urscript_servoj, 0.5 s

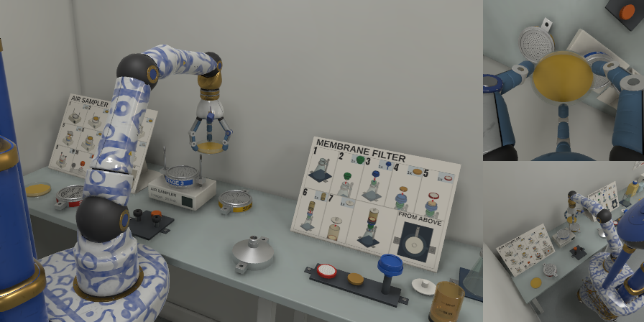R joints -27 28 -16 74 7 79 -94, 554 143 218, 1 -1 -100, -26 97 -1, 89, tips 0 -53 146, 45 26 147, -45 26 147. Torso joints 436. Base. Camera -411 -763 724, 72 58 -39, 64 -77 4
servoj([-0.4708, 0.4960, -0.2821, 1.2846, 0.1252, 1.3743, -1.6340])
rq_move(96)
set_thumb([0.000, -0.053, 0.146])
set_index([0.045, 0.026, 0.147])
set_middle([-0.045, 0.026, 0.147])
set_torso([0.436])
set_base([0.000, 0.000, 0.0000])

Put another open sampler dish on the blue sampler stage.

servoj([-0.5971, 0.5080, -0.2197, 1.3122, 0.1094, 1.3281, -1.8265])
rq_move(122)
set_thumb([0.000, -0.046, 0.146])
set_index([0.034, 0.020, 0.146])
set_middle([-0.034, 0.020, 0.146])
